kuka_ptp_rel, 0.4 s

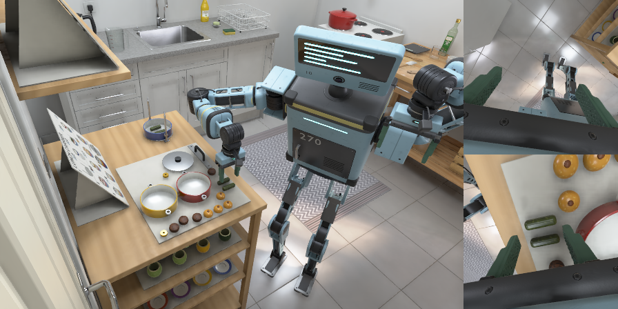R joints 91 64 -71 131 -98 95 -1, 373 -272 78, 0 1 -100, 92 -40 0, 63. L joints 18 140 40 105 147 -97 41, 341 266 435, 0 0 -100, 0 -100 0, 110. Torso joints 440. Base. Camera 1240 226 970, -69 -39 -62, -53 84 6

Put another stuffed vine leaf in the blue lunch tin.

R: PTP_REL {A1 -0.67, A2 -0.60, A3 -0.46, A4 -0.33, A5 -1.02, A6 -0.45, A7 0.21}
L: PTP_REL {A1 -0.07, A2 -0.02, A3 -0.02, A4 -0.05, A5 -0.04, A6 0.00, A7 -0.05}
